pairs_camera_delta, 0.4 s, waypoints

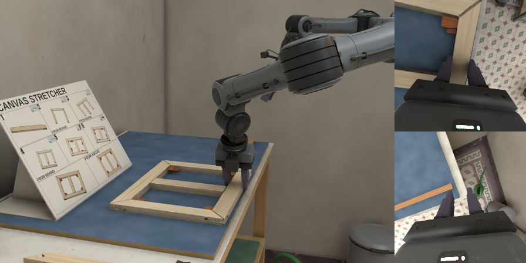R 262 -131 1687, -39 83 40, 45 -21 87, 32. L 108 140 1220, 10 81 58, 96 8 -27, 38. Base. Camera 460, 1 -97 -24

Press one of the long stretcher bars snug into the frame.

R: rotation rx=-0.1 ry=+0.0 rz=+0.0 | L: position x=-2 y=-1 z=+3 grip=-10 | base forward=+0 left=+0 turn_left=+0.0
